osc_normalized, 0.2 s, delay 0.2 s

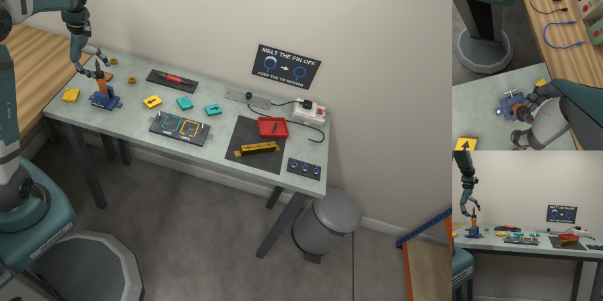R 501 227 157, 47 -38 -80, -63 50 -60, 48, tips 15 19 124, 24 80 125, 6 83 125. Base. Camera 23 -530 860, 55 27 -79, 59 -79 14

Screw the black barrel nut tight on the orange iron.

[-0.017, -0.001, -0.001, -0.002, 0.003, -0.680, 0.15, 0.000, -0.011, 0.000, 0.000, -0.007, 0.000, 0.000, -0.009, 0.001, 0.000, 0.000, 0.000]
